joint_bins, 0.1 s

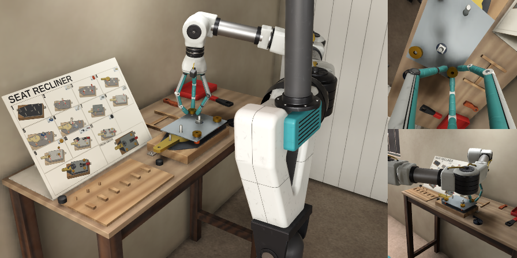R joints 96 70 -81 95 -92 97 -158, 534 -383 72, 6 -3 -100, 100 5 6, 28, tips 0 -21 200, 18 11 199, -17 10 200. Torso joints 280. Base. Camera -307 791 708, 52 -73 -44, -81 -58 1

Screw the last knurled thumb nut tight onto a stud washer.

128 127 128 128 127 129 149 15 128 132 127 123 125 126 133 125 126 128 128 128 128
